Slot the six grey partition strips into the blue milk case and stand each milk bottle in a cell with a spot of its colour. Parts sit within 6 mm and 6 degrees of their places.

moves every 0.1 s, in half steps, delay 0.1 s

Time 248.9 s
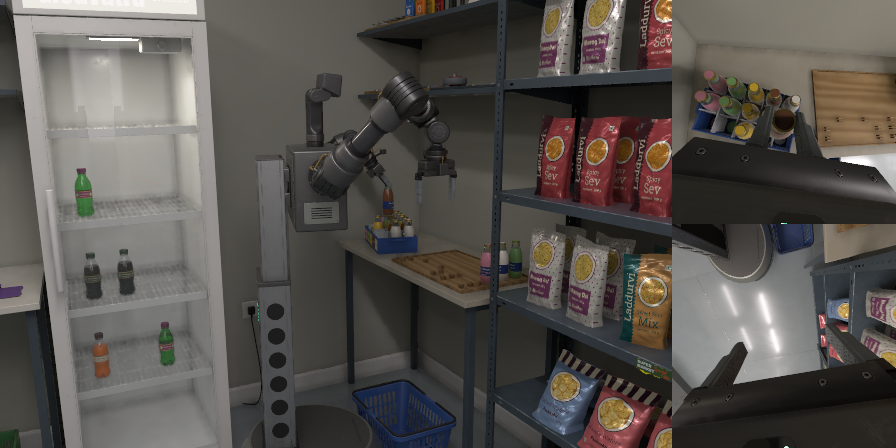C511 R580575720500600500591500542110e550493666 L560598960561578513521500402029e462560937

L468586517
L490564503
L498538499
L500514497
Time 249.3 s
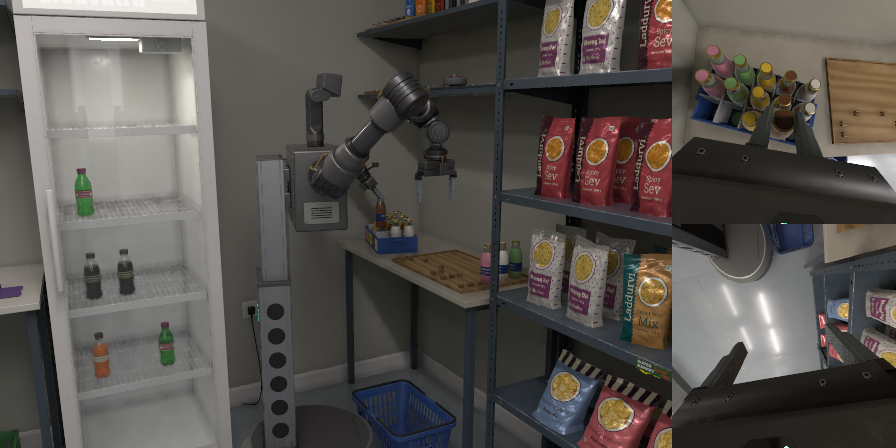C511 R580575720500600500591500542110e550493666 L556612962560579513521500402029e457565936

hold
hold
hold
hold
hold
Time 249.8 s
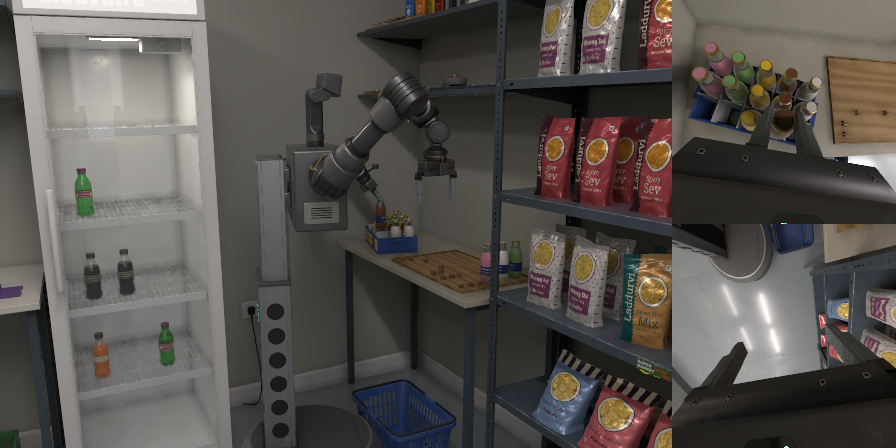C511 R580575720500600500591500542110e550493666 L556612962560579513521500402029e456565935

L500494497
hold
L500494497
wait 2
L498506499
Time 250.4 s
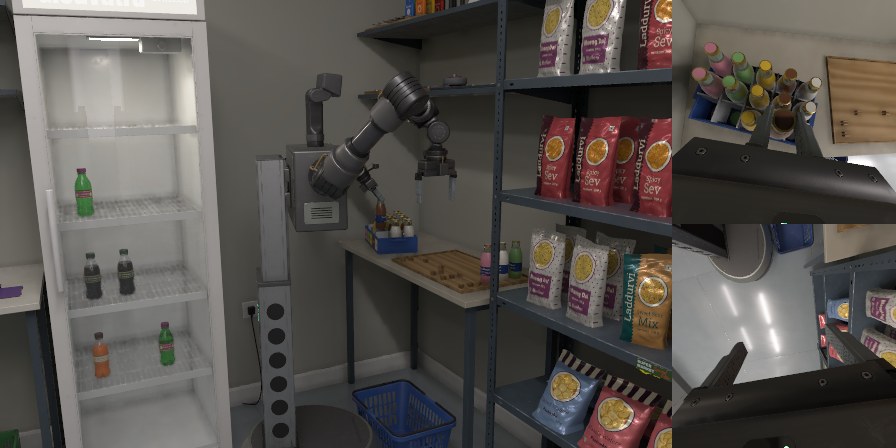C511 R580575720500600500591500542110e550493666 L556612962560579513521500402029e457565936

L498516499
L498528499
L500534500
L500540500
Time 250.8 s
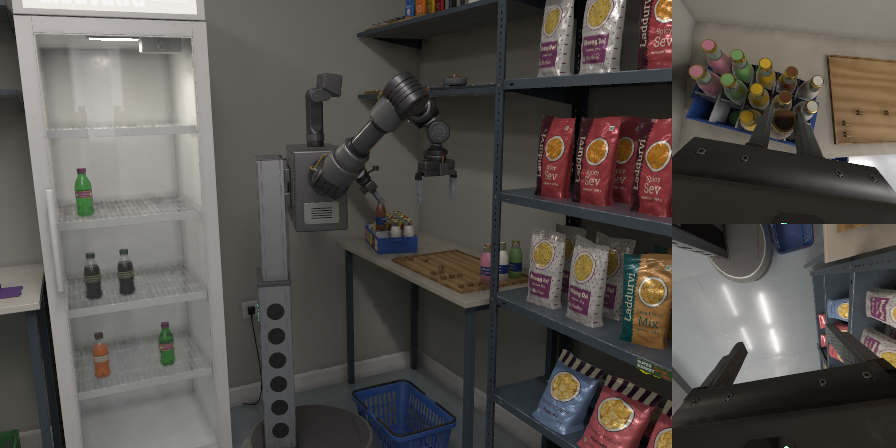C511 R580575720500600500591500542110e550493666 L556616962560579513521500402029e456565935

L498546499
L500556497
L500564497e503510500
L498564499e506500502
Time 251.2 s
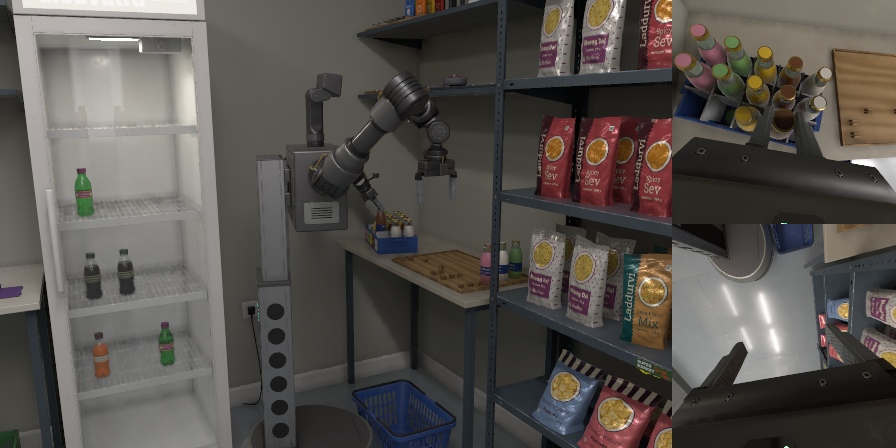C511 R580575720500600500591500542110e550493666 L556627962560579513521500402029e456566935

L498552499e508492503
L498536499e509486504
L500522497e508490503
L500510497
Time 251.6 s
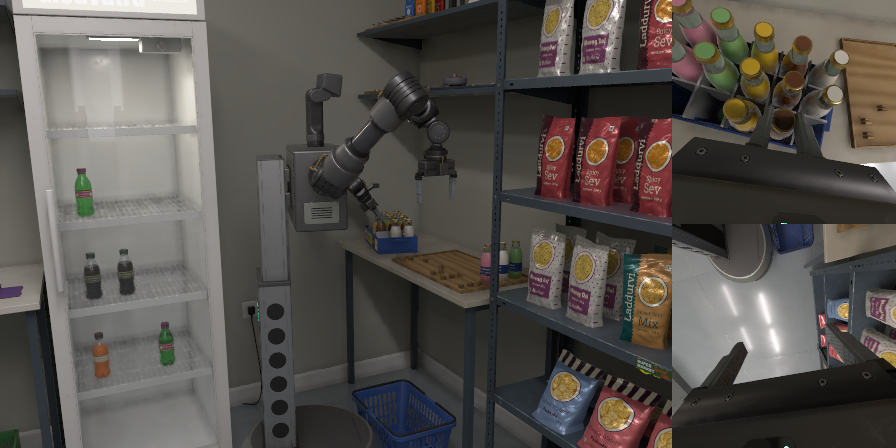C511 R580575720500600500591500542110e550493666 L556637962560579513521500402029e457564936

hold
hold
hold
L498500499500500500523
hold
